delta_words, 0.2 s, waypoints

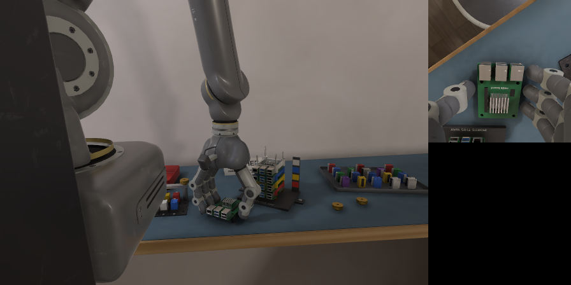R 16 278 528, -3 100 1, -84 -3 54, 70, tips 0 -48 176, 30 45 178, 0 45 178, -30 45 178. Base. Camera 310, -1 23 97, 100 4 0

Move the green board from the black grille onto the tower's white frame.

R down 1 tipaway 0 close 9t500505500i500495500m500495500r500495500 B500500500
